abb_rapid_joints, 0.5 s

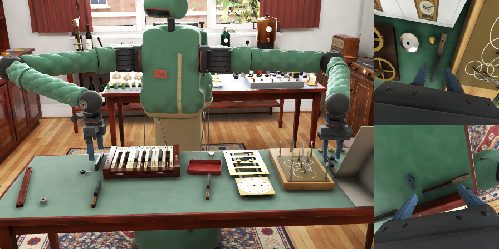R joints 94 55 -102 121 88 -82 -24, 646 -229 863, -2 0 -100, -100 1 2, 100. L joints 92 91 -99 105 -92 83 18, 596 697 854, 0 0 -100, 5 -100 0, 40. Torso joints 579. Base. Camera 2026 288 1490, -93 -10 -34, -10 99 -1
T_ROB_R: MoveAbsJ [94.2,55.4,-101.9,121.4,88.0,-81.7,-23.7], vmax, fine, tool0;
T_ROB_R: g_MoveTo 99.7;
T_ROB_L: MoveAbsJ [91.7,90.7,-98.8,105.2,-92.2,82.8,17.8], vmax, fine, tool0;
T_ROB_L: g_MoveTo 39.9;
Set_torso [578.6];
Set_base [0.0,0.0,0.0];

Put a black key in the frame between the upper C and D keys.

T_ROB_R: MoveAbsJ [94.0,56.2,-101.6,123.5,87.4,-82.1,27.5], vmax, fine, tool0;
T_ROB_R: g_MoveTo 32.1;
T_ROB_L: MoveAbsJ [91.5,90.7,-98.9,105.1,-92.2,82.6,17.8], vmax, fine, tool0;
Set_torso [580.3];
